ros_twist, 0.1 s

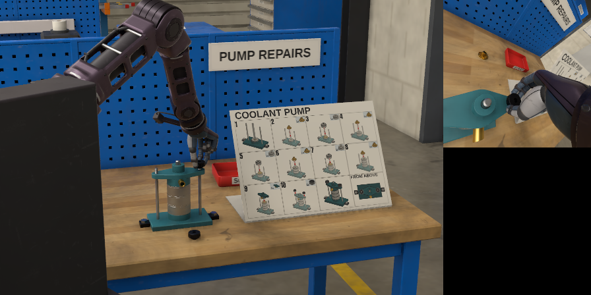R 189 -659 160, 0 0 -100, 34 -94 0, 22, tips 14 21 104, 19 56 105, 4 56 105, -8 33 49, -18 34 44. Base. Camera -1010 488 712, 67 -68 -30, -72 -70 0

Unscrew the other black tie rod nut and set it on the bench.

twist: {linear: {x: 0.002, y: -0.006, z: -0.010}, angular: {x: -0.01, y: -0.02, z: 2.04}}
gripper: {position: 0.007}
thumb: {thumb_x: 0.000, thumb_y: 0.000, thumb_z: 0.000}
index: {index_x: 0.000, index_y: 0.000, index_z: 0.000}
middle: {middle_x: 0.000, middle_y: 0.000, middle_z: 0.000}
ring: {ring_x: 0.000, ring_y: 0.000, ring_z: 0.000}
little: {little_x: 0.000, little_y: 0.000, little_z: 0.000}
cmd_vel: {linear: {x: 0.000, y: 0.000}, angular: {z: 0.00}}
